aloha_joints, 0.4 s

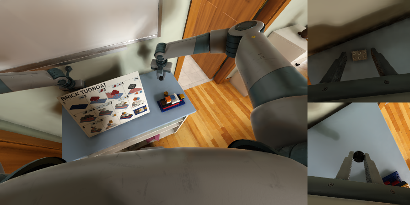R joints 86 20 -113 86 74 -65 93, 683 -109 86, 19 -7 -98, -35 -94 0, 30. L joints 85 60 -121 97 64 -44 56, 623 455 49, 31 3 -95, 8 -100 0, 68. Torso joints 771. Base. Head -5 61. Camera 122 -4 718, 49 -4 -87, -9 -100 0
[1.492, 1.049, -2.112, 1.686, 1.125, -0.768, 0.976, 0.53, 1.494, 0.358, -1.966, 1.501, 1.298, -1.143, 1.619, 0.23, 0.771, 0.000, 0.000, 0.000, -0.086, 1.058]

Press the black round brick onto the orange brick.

[1.489, 1.047, -2.112, 1.683, 1.123, -0.764, 0.978, 0.53, 1.570, 0.510, -2.012, 1.912, 1.200, -1.143, 1.543, 0.00, 0.773, 0.000, 0.000, 0.000, -0.085, 1.058]
